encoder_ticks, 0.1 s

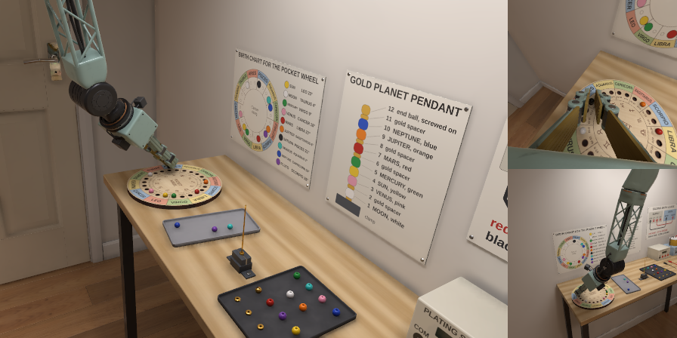R joints -40 54 111 -153 31 -10, 804 541 49, 66 25 -71, 35 -94 0, 12. Torso joints 153. Base. Camera 346 -568 564, 52 75 -41, 84 -54 8
1596,2658,3315,305,2401,1937,12,153,0,0,2048

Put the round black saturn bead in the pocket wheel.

1596,2665,3314,300,2408,1944,9,153,0,0,2048
